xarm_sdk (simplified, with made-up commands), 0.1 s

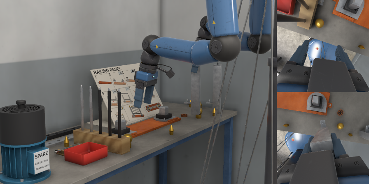R 407 -303 259, 24 8 -97, 33 -94 0, 45. L 371 176 182, 18 3 -98, 16 -99 0, 73. Base. Camera -531 1421 483, 59 -79 -17, -80 -59 -1
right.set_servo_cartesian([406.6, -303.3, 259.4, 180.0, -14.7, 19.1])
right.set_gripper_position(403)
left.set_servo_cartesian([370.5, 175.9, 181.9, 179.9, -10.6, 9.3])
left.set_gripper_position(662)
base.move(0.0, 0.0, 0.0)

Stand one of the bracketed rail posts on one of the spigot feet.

right.set_servo_cartesian([422.2, -263.1, 280.4, 179.9, -15.2, 9.5])
right.set_gripper_position(312)
left.set_servo_cartesian([369.9, 176.8, 181.8, 179.9, -10.6, 9.3])
base.move(-0.2, 0.1, 0.0)
